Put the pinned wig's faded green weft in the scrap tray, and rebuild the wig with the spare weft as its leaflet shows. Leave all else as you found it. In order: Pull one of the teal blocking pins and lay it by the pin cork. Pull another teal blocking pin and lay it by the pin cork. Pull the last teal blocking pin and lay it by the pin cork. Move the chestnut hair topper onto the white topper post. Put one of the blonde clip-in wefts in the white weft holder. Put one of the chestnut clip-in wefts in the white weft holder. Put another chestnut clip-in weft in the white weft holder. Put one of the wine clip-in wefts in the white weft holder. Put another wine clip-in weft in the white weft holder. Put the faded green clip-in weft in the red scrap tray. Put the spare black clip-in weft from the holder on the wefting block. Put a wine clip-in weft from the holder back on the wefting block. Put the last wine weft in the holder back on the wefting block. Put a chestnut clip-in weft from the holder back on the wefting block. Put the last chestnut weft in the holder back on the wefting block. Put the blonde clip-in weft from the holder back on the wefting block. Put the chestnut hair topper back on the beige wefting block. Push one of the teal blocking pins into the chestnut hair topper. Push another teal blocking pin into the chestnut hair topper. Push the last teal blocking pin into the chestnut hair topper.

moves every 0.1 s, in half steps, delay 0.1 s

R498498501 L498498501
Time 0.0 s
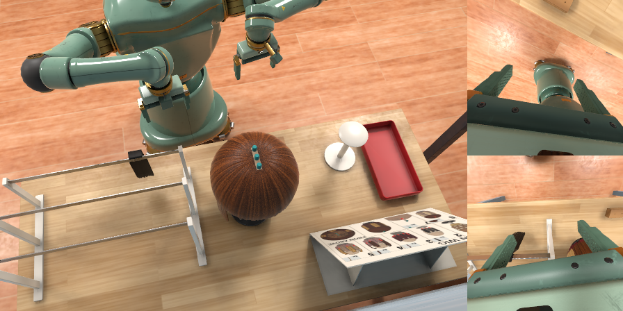C564 R451737393501600500593499538110e379691394 L516742434500600500408500462110e568699484

R499496503 L499496503
R499488503e499490503 L499488503e496484508
R499476503e500480507 L499476503e492468513
R498464504497500499500e498468511 L498464504497500499500e489456515
R498458504e498460516 L498458504e489450515
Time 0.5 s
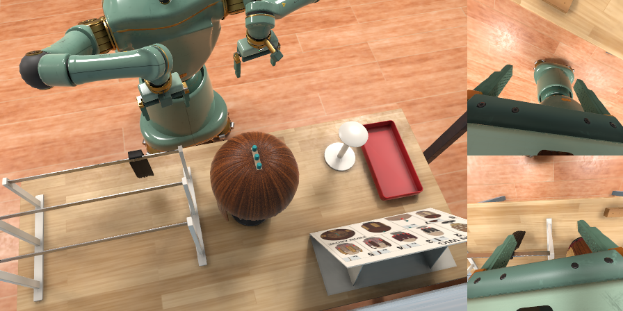C564 R451733393501600500593499538110e379689395 L516738435500600500408500462110e567696485

R499448503e499452520 L499450503e485442517
R499442503e502452521 L499442503e484440516
R499444503e499452520 L499442503e486444515
R499452503e500454517 L498450501e486448512
R498456501e500456517 L498456501e488452511
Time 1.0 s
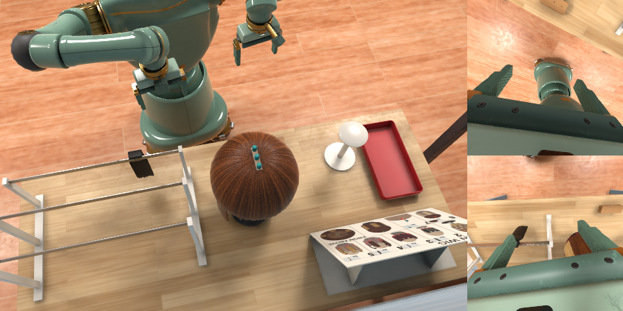C564 R451720394501600499593500538110e379677400 L516725435500600499408500462110e564682489

R500458500e500458514 L500460500e490456510
R500458500e500456514 L501458502e490454510
R499454503e500454517 L499454503e488450511
R498456501e500456517 L499456503e490452510
R500460500e500460514 L500460500e490456507
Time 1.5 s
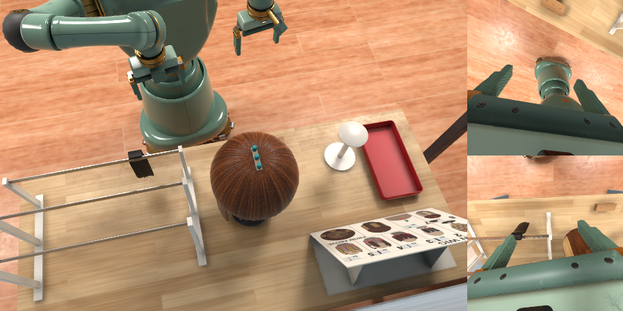C564 R451708394501600499593500538110e380665404 L516713435500600499408500462110e561669492

R502458499e502456513 L500458500e488454508
R500456500e501456516 L498456501e488452508
R498458501e500458514 L498456501e490454507
R498456501e502458513 L500456500e490454507
R500458500e502458513 L500458500e490456507
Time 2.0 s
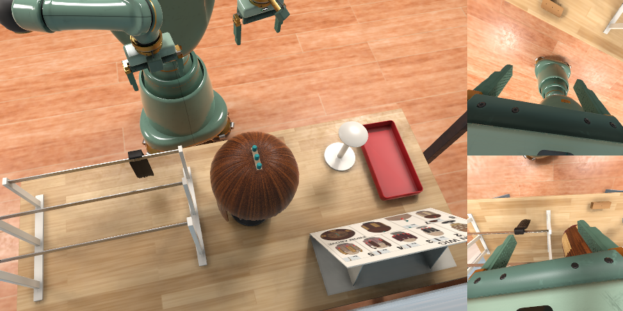C564 R451697394501600499593500538110e380654408 L516703435500600499408500462110e558657494

R500460500e503458512 L501460502e492456506
R500460500e503458512 L501460502e492456506
R500458500e503458512 L500458500e489454505
R500460500e503460512 L500458500500500500500e491456504
R500460500e502460511 L500460500e491456504
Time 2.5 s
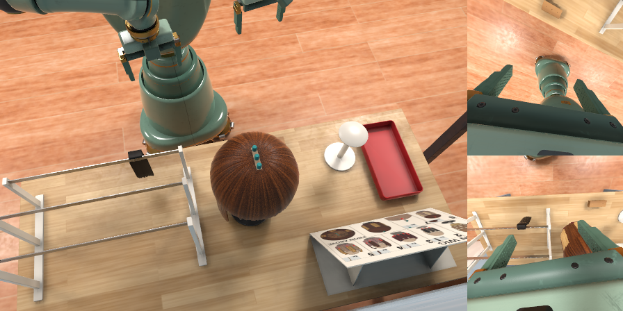C564 R451687394501600499593500538110e381643411 L516692435500600500408500462110e556645496

R500460500502500499500e502458511 L500460500e491456504
R500464500e504460509 L500464500e492458503
R500472500e503466505 L500472500e494462502
R500480500e502476503 L500480500500500500500e496472501
R500492500 L500492500e497488499
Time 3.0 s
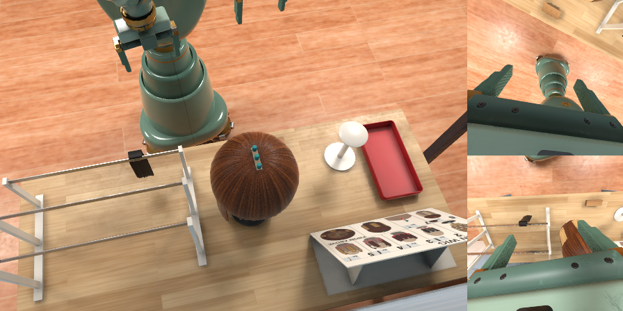C564 R451678393501600500593499538110e382633413 L516683435500600500408500462110e554634497

hold
L502498499500500500500
hold
hold
R518534488489508498465 L496500498498506501500
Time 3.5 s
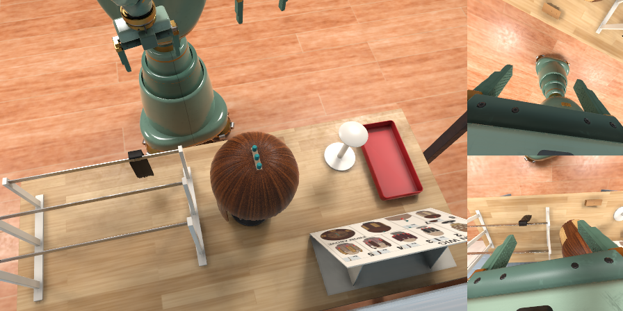C564 R451678393501600500593499538110e382631414 L516683434500600500408500462110e553633497

R537572472479516495460 L497502492494516502500
R546592464474520494460 L499506484491526504500
R542582466474518494470 L496508481489530505500
R526552482481512494500 L494508480489534505500
R510520493 L494508480488536503500
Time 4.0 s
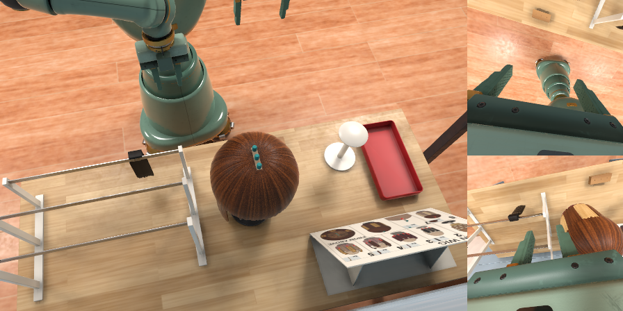C564 R460696386503598482597501525040e387639410 L515685431496600494402495480110e555637496

L494506480486536505500
L494508480486534505500
L495508479486534505500
L494508480487534506500
L494508480487536506500
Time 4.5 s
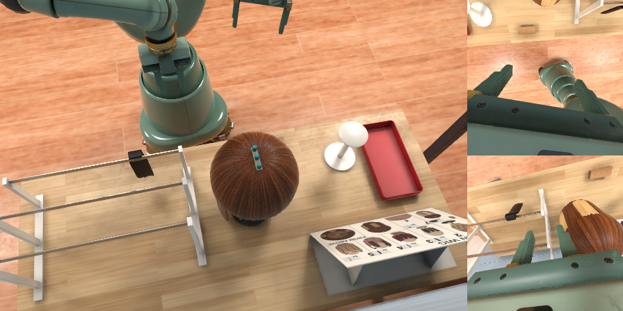C564 R461696385505598480597500524040e387640409 L514687425489598485401490513110e558644494

L495508482488536503500
L492508481488534503500
L494506480486534505500
L494508480487534506500
L495508482487536506500
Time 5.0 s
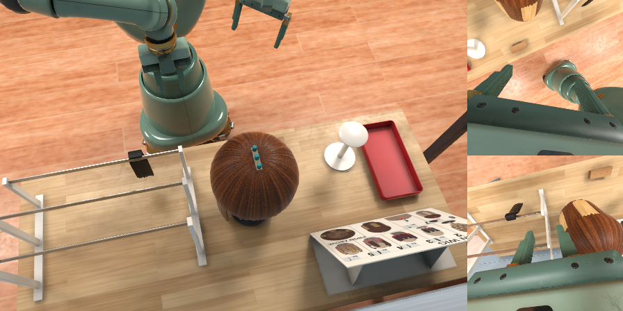C564 R461696385505598480597500524040e387640409 L512689420478595479411489545110e560652493

L493508483487536506500
L492508481486534505500
L492508481488534503500
L493508483488536503500
L493508483487534506500
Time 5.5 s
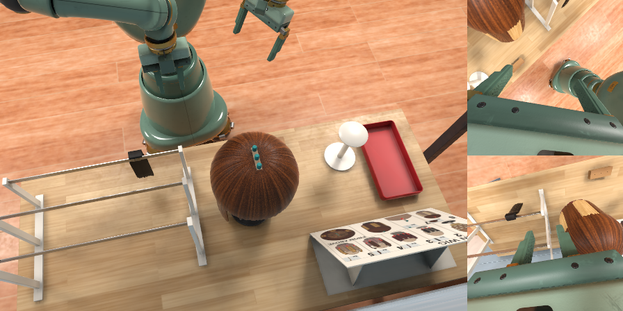C564 R461696385505598480597500524040e387640409 L511691415467592478431492572110e561659490

L493506483487534506500
L493506483487534506500
L493508483488534503500
L494508487491528504500
L494504492492520503500
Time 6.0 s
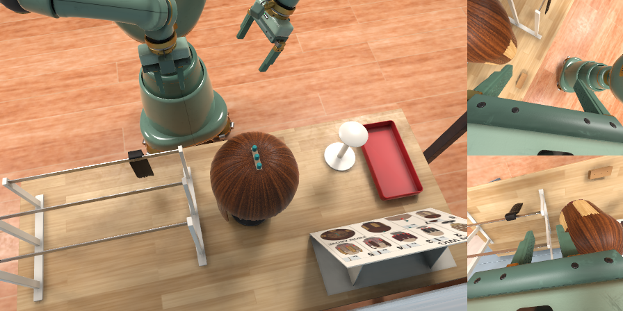C564 R461696385505598480597500524040e387640409 L509693410456588480456498590110e560666486

L498500497
hold
L498498501500500500500
hold
hold
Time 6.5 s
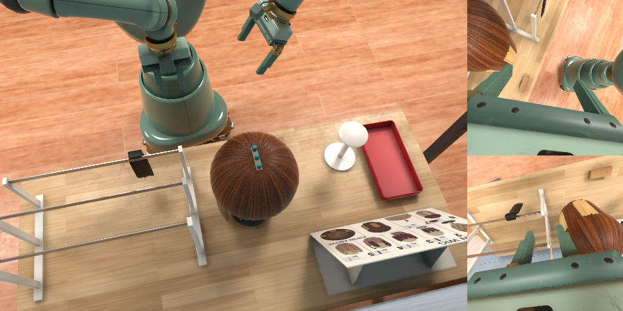C564 R461696385505598480597500524040e387640409 L509694409454587481462500593110e559667485

B501501499
B503504498
B506507497
B509510496
L503500501 B511513495
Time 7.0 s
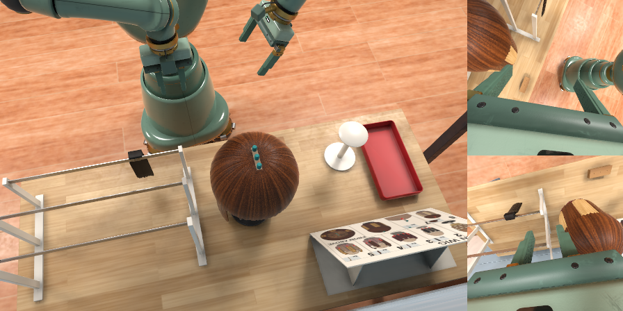C564 R462696385505598480597500523040e388640409 L510694408454587481463500593110e560667483

B514516494
B516518492
B518521491
B520523490
B522525490
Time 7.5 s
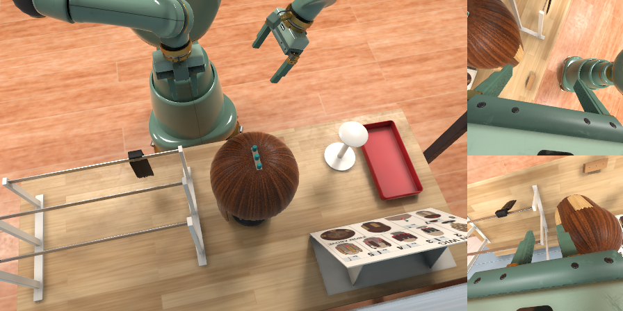C564 R470696380504598480598500521040e396640406 L519694402453587483465500594110e570667477

B523526489
B524527488
B525529488
B526530488
B526530488
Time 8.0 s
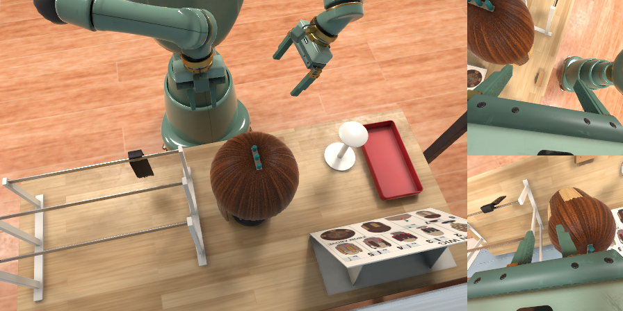C564 R482696372503598479599500516040e409640401 L532694392453587485469500595110e586667465

B527531487
B527531487
B527530487
B526529487
B525529488
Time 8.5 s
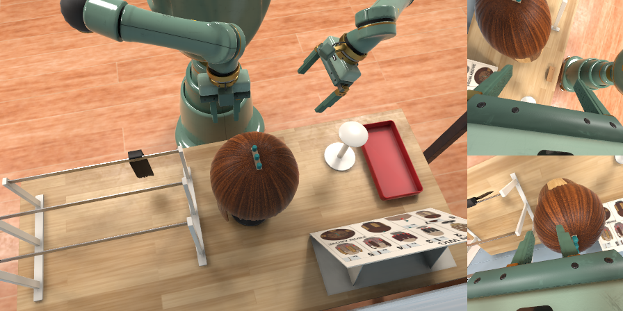C564 R495696362502598479599500512040e424640395 L546694380452587487474500596110e603667451

B524528489
R499498503 B523526489
B521524490
B519522491
B517520491
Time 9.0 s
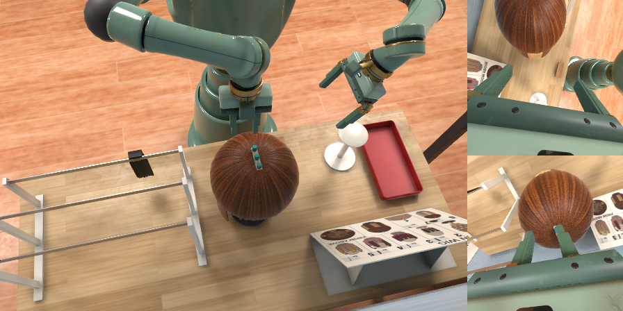C564 R506696354501598479600500508040e436640390 L558694370451587489477500597110e618667437

B515518492
B513515494
B511512495
B508509496
B505507497
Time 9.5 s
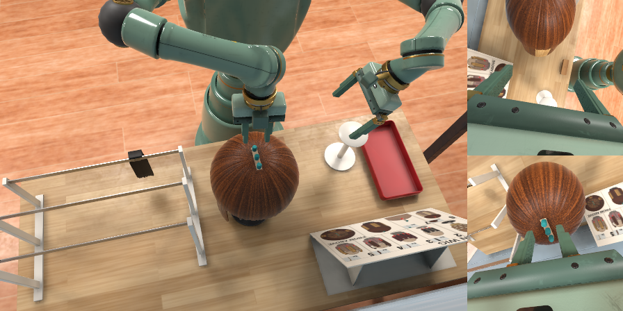C564 R512696349501598479600500505040e444640386 L564694363451587490480500598110e627667429

B503503499
hold
hold
hold
hold
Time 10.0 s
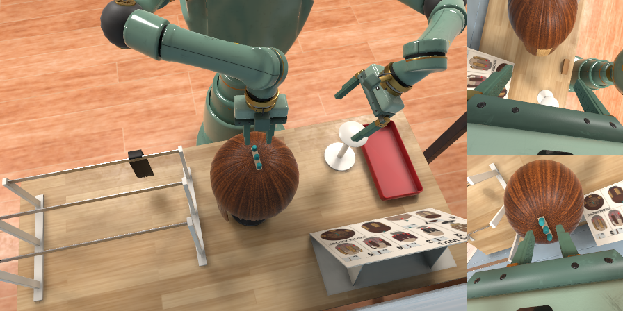C564 R513696348501598479600500505040e445640385 L565694362451587490480500598110e628667427

R501504502500500500481
R494528502
R489550502500498500500
R491548501
R498530501
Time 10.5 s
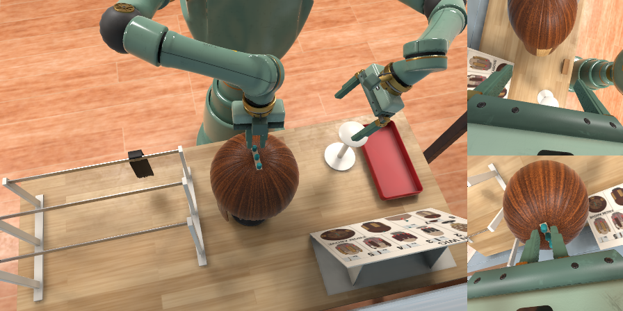C564 R512703348501598479600500506021e444643384 L565694363451587490480500598110e628667427

R499512503
R499504503
hold
hold
R500498500500500500479
hold
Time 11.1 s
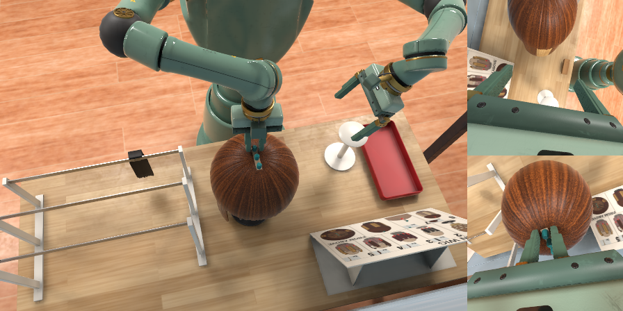C564 R512706348501598479600500506021e443645383 L565694363451587490480500598110e628667427

hold
hold
R501494502
R501484502
R501460502
R500430500
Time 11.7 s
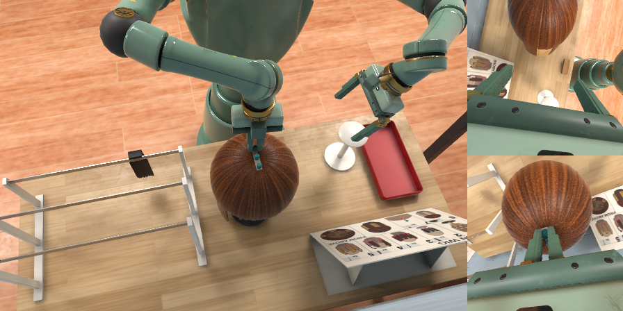C564 R512705348501598480600500506011e444645383 L565694362451587490480500598110e628667427

R506424523497498499500
R517444561499494498500
R525482590500492500500
R528512597501490502500
R527540596501490502500
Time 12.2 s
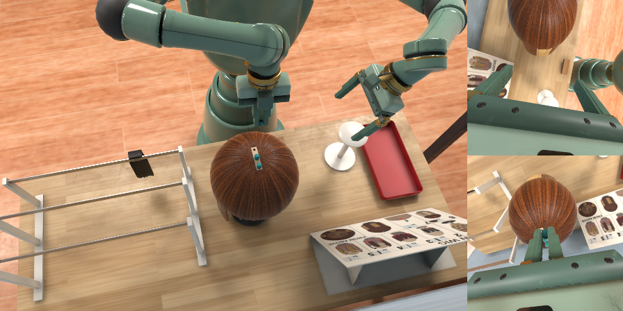C564 R516693361502598479599500510011e444637387 L565694363451587490480500598110e628667427

R526560591502490499500
R521576577502490499500
R515588565502490499500
R512600553502490499500
R509606542502490499500
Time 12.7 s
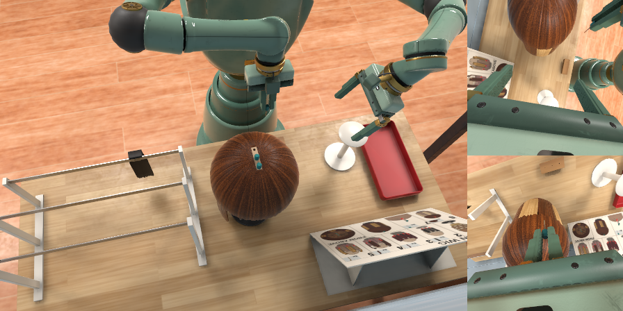C564 R522711381504598479598500519011e449642384 L565694363451587490480500598110e628667427

R508612536500488500500
R505614533500488500500
R504610531500490500500e529574485
R504612531502490499500
R505600525501490497500
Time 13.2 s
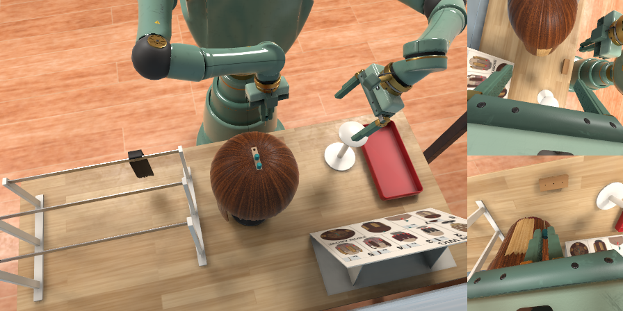C564 R524741389505598480596501528011e456659379 L565694363451587490480500598110e628667427

R505582521499492498500
R502568518500494500500
R502564518500494500500
R503570515
R503582515499496498500
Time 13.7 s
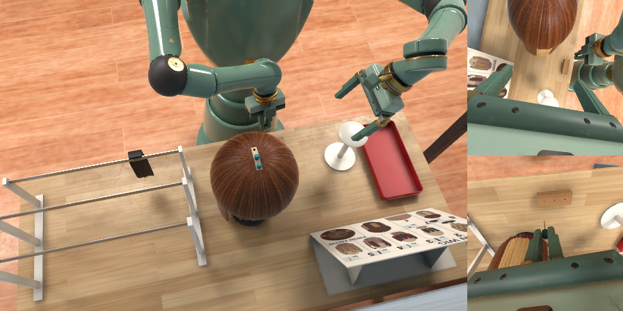C564 R525762394507598481594500535011e462674378 L565694363451587490480500598110e628667427

R501582512499496498500
R500570507
R499546503
R499520503
hold
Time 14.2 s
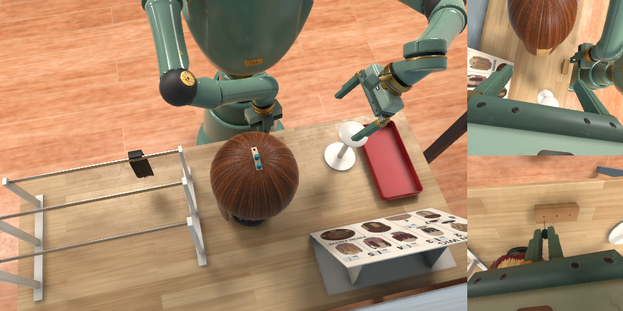C564 R525779396508598480593500536011e466687380 L565694363451587490480500598110e628667427

hold
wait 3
R501506497
R501512497
R499514498
R501512497
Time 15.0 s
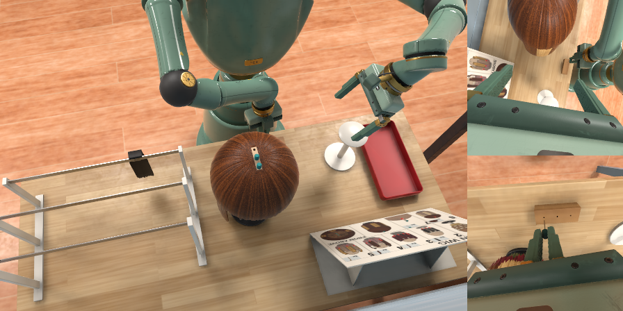C564 R525780396508598480593500536011e466688380 L565694363451587490480500598110e628667427

R502512496
R502514496
R499512498
R498508501
R500504500
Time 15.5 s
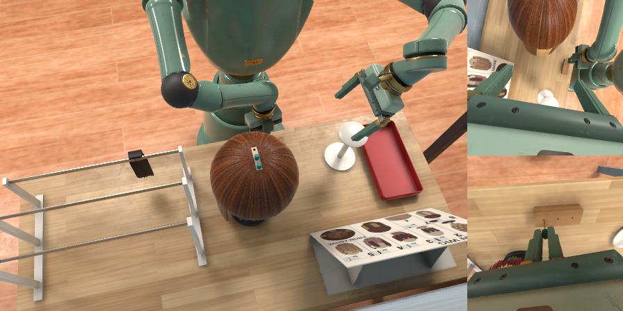C564 R525784395508598481593500536011e466690381 L565694363451587490480500598110e628667427

R500502500
hold
hold
R500514500
R500528500
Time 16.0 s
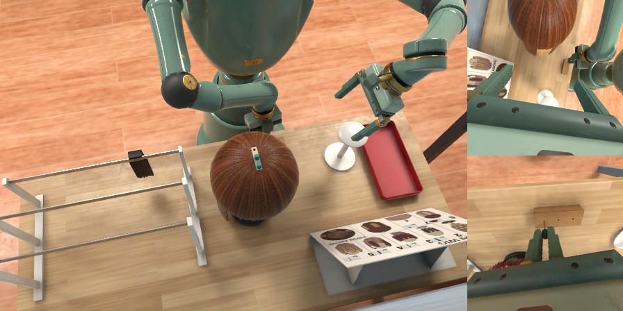C564 R525785395508598481593500536011e466691381 L565694363451587490480500598110e628667427

R500526500
R500514500e496516505
R500504500
R500502500500500500514
R500500500500500500508
